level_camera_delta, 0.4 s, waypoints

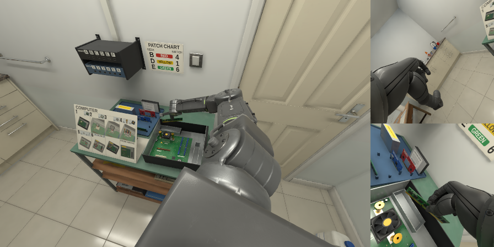R -84 617 645, -3 100 4, -19 -4 98, 0, tips 13 35 104, 19 45 105, 6 44 106, -9 36 47, -18 35 42. L -565 395 -103, -40 91 14, 71 40 -58, 28, tips 13 -11 91, 13 -67 92, 5 -36 62, -8 -34 55, -18 -33 50. Base. Head -60 46. Camera 773, 0 72 70, 100 0 0

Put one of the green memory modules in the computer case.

R500500500500500500500t501515494i499493497m499491495r500500500l500500500 L500500500500500500501t499501500i500500500m500500500l500500500 B455512484 E501500
